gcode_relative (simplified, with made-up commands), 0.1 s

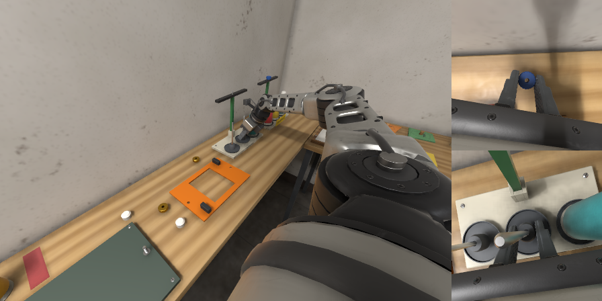R 456 -663 825, 50 -2 -87, -3 -100 0, 26. L 586 431 827, 45 -13 -88, -29 -96 0, 25. Base. Head -52 36. Camera 94 -69 1241, 50 -64 -59, -79 -62 0

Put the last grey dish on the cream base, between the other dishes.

T1 G91 G1 X0.1 Y-0.1 Z-1.8 A0.0 B0.0 C0.0 S42.5
T2 G91 G1 X0.0 Y0.0 Z0.0 A0.0 B0.0 C0.0 S0.3
